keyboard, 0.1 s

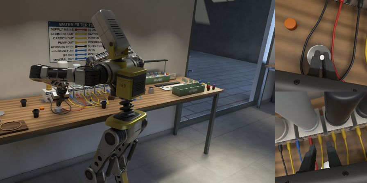R -394 565 1916, -29 87 39, 81 0 59, 24. L -531 674 1640, -30 87 40, 80 0 59, 8. Base. Camera 727, 2 31 95, 100 -7 0

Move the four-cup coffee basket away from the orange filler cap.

L> w4 x1
